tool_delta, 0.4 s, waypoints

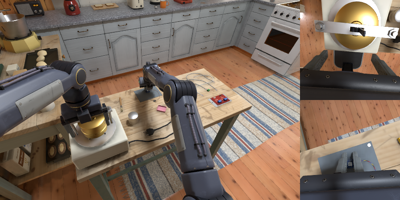R -17 642 783, -10 88 46, 98 0 21, 14. L -211 458 340, 0 100 0, 91 0 42, 110. Camera 1479, 0 69 72, 100 0 0

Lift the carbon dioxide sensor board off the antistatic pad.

R464501482500499500500 L500500500500500500500
